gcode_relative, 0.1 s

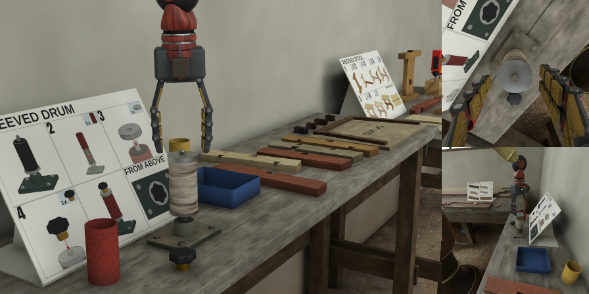R 644 290 197, -1 0 -100, -69 -73 1, 74. Camera -155 1088 475, 64 -73 -25, -75 -66 -1

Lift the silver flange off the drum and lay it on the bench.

G91 G1 X-0.2 Y-0.2 Z-1.2
